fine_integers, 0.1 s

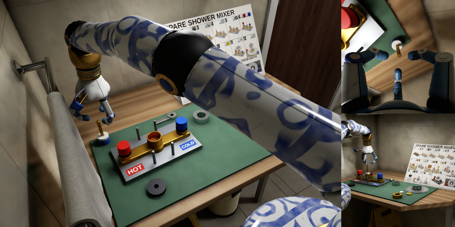R 677 248 109, 7 8 -99, 93 36 9, 46, tips 0 -31 133, 27 16 132, -27 15 132. Camera 76 300 566, 69 -34 -64, -48 -87 -6
67717,24847,10942,17579,25870,1634,4573,0,-3079,13280,2676,1570,13231,-2674,1524,13222

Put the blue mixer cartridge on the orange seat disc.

67761,24851,10947,17593,25843,1689,4582,0,-3071,13281,2700,1493,13265,-2618,1555,13250
